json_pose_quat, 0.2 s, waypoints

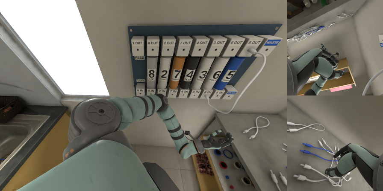R 615 -311 1017, -9 -3 -100, 35 -94 0, 27, tips 13 12 105, 13 67 105, 6 37 62. L 478 4 1055, 55 -3 84, -47 82 34, 25, tips 13 -20 105, 18 -58 105, 3 -58 105. Base. Head 52 42. Camera 59 70 1500, 44 58 -68, 79 -62 -2
{"right": {"position": [0.615, -0.311, 1.017], "rotation": [0.009, 0.983, 0.177, -0.049], "gripper": 0.027, "thumb": [0.013, 0.012, 0.105], "index": [0.013, 0.067, 0.105], "middle": [0.006, 0.037, 0.062]}, "left": {"position": [0.478, 0.004, 1.055], "rotation": [0.915, 0.102, 0.268, 0.285], "gripper": 0.025, "thumb": [0.013, -0.020, 0.105], "index": [0.018, -0.058, 0.105], "middle": [0.003, -0.058, 0.105]}, "base": [0.000, 0.000, 0.000], "head": [0.907, 0.732]}

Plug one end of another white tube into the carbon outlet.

{"right": {"position": [0.614, -0.311, 1.017], "thumb": [0.013, 0.013, 0.105]}, "left": {"gripper": 0.026, "thumb": [0.013, -0.021, 0.105], "middle": [0.003, -0.059, 0.105]}, "base": [0.004, -0.025, 0.050]}
